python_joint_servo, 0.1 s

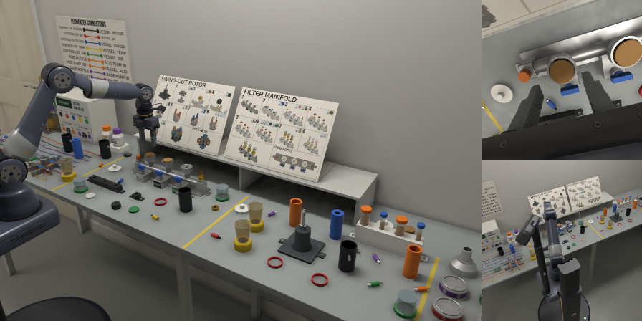R joints 17 44 61 0 75 -17, 587 -160 162, 0 0 -100, 0 -100 0, 54. Torso joints 511. Base. Camera -570 -1403 853, 75 50 -43, 55 -84 -1
arm.servo_j([0.297, 0.768, 1.057, 0.003, 1.314, -0.302])
arm.gripper.move(0.054)
torso.move(0.511)
base.move(0.000, 0.000, 0.000)

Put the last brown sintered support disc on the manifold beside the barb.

arm.servo_j([0.297, 0.769, 1.063, 0.003, 1.307, -0.302])
torso.move(0.519)
